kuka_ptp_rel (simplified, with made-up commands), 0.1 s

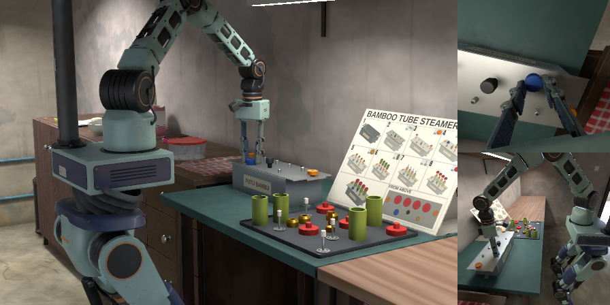R joints -34 46 -18 87 17 50 164, 547 216 896, -1 1 -100, -44 90 1, 34. Torso joints 374. Base. Camera -650 -1540 1283, 53 83 -17, 84 -54 -1

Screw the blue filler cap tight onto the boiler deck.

GRIP(44.4)
